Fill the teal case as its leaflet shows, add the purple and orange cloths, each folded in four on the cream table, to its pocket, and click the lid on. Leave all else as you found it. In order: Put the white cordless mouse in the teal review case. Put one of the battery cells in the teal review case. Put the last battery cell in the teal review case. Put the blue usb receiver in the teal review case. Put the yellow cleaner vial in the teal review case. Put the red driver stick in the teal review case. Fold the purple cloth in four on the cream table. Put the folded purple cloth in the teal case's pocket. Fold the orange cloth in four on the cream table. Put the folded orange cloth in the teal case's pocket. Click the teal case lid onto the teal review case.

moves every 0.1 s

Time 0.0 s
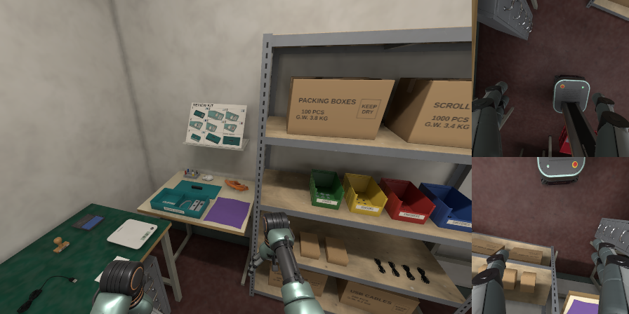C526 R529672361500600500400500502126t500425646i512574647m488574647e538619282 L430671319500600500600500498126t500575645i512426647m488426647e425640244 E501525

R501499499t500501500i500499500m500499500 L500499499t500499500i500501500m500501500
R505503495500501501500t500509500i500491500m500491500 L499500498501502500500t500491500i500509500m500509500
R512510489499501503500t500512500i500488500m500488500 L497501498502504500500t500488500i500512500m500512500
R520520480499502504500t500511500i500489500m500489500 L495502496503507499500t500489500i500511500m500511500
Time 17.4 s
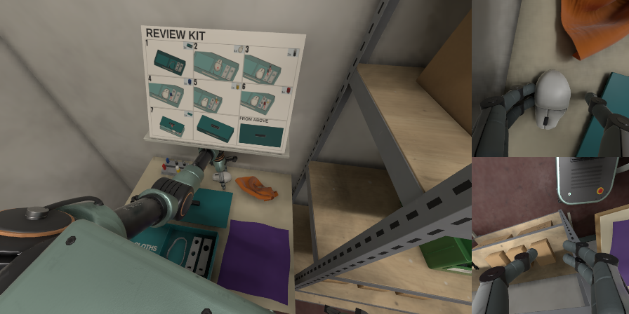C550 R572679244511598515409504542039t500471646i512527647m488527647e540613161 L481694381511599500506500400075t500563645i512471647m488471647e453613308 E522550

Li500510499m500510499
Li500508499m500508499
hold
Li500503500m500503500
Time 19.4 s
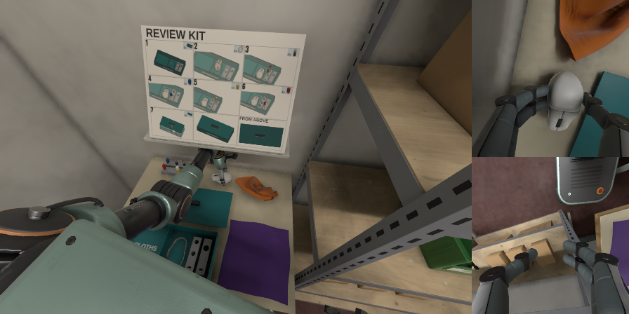C550 R572679244511598515409504542039t500471646i512527647m488527647e540613161 L481688381511599501506500400047t500555646i512492643m488491643e452614306 E522550

L500488499
hold
hold
hold
L496494492502505498500
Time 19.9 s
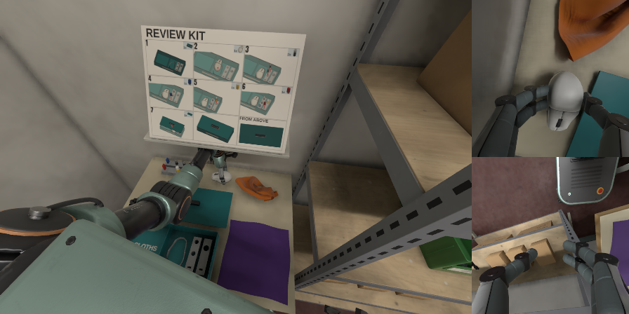C550 R572679244511598515409504542039t500471646i512527647m488527647e540613161 L481686381511599500506500400047t500555646i512492643m488491643e452615306 E522550

L492488482504511495500
L488483473507516492500
L487480469510518491500
L486481465512520491500
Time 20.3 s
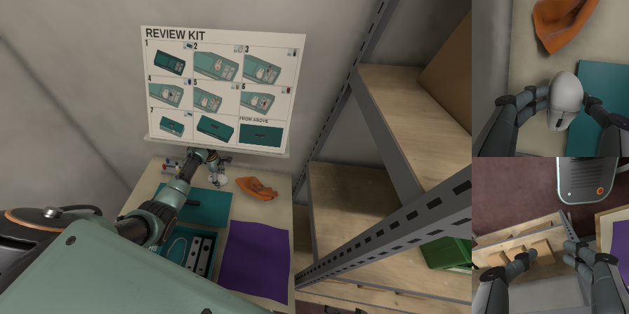C550 R572679244511598515409504542039t500471646i512527647m488527647e540613161 L477681372520598507487510401047t500555646i512492643m488491643e440624293 E522550

L486482463514522491500
L485485460513523494500
L484488455511524499500
L484490454506525505500
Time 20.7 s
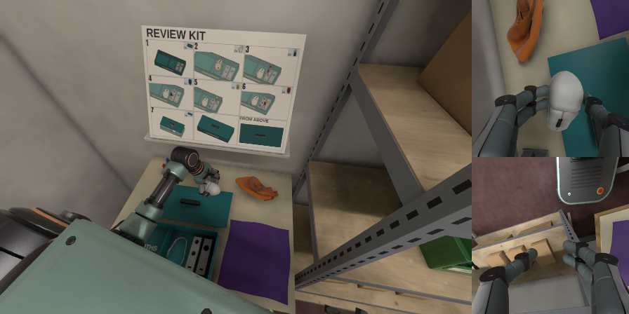C550 R572679244511598515409504542039t500471646i512527647m488527647e541613161 L472675356531594516458529414047t500555646i512492643m488492643e421627275 E522550

L484491456501524510500
L485493459496523513500
L486494459493523514500
L485496456493523513500
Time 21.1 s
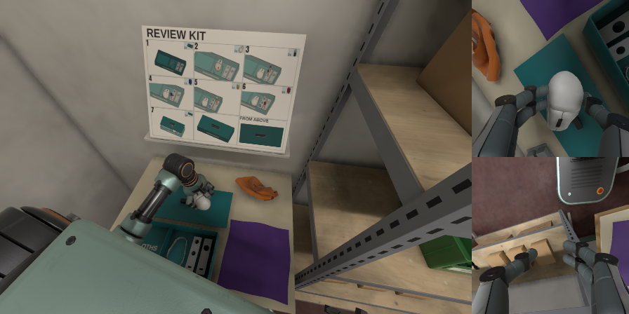C550 R572679244511598515409504542039t500471646i512527647m488527647e541613161 L465672338520598504427517434047t500555646i512492643m488492643e416627267 E522550

L483497453494524511500
L481498448496524508500
L480498448499524504500
L479498447499524503500
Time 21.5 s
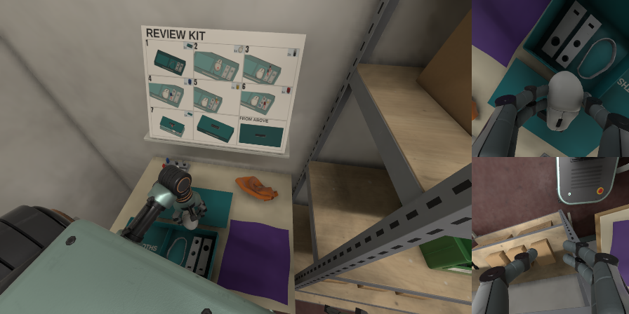C550 R572679244511598515409504542039t500471646i512527647m488527647e540613161 L457671317508600495408505462047t500555646i512492643m488492643e410625254 E522550

L480498448498524503500
L482502450497523503500
L483507453496522503500
L488517465497516502500
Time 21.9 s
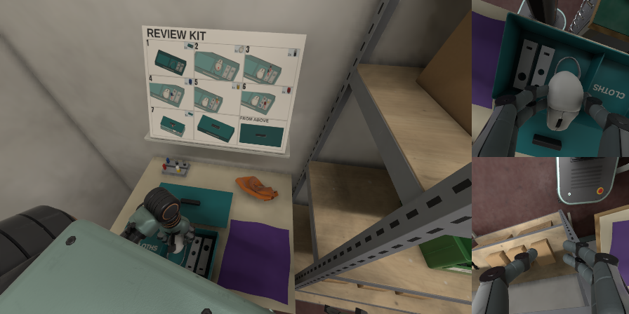C550 R572679245511598515409504542039t500471646i512527647m488527647e541613161 L449672297501600490400501494047t500555646i512492643m488492643e401618239 E522550

L493527479498510501500
L497531491
L499527498500501500500
L500517500
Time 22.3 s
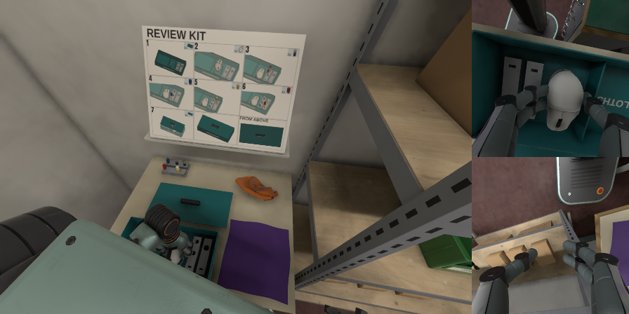C550 R572679245511598515409504542039t500471646i512527647m488527647e541613161 L446684291499599489400500504047t500555646i512492643m488492643e405618231 E522550

hold
hold
L500499500
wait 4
L500500501
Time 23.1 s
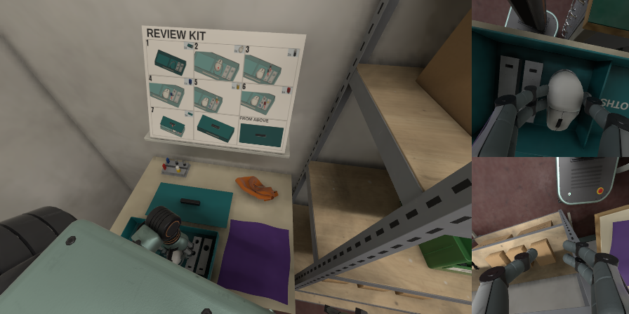C550 R572679245511598515409504542039t500471646i512527647m488527647e541613161 L447685291500599489400500503047t500555646i512492643m488492643e406618230 E522550

hold
hold
hold
L499506501
L497513501
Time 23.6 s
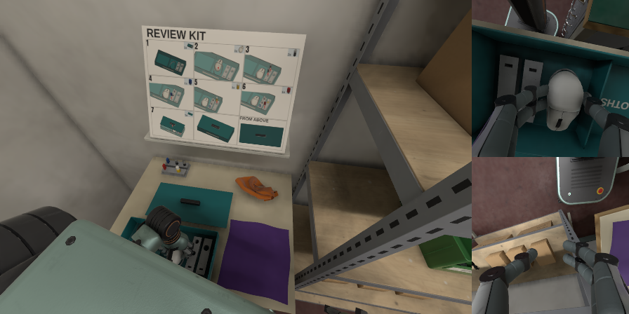C550 R572679245511598515409504542039t500471646i512527647m488527647e541613161 L446686291500599489400500503047t500555646i512492643m488492643e406618230 E522550

L498515500
L499511499
L500506500
L500502500
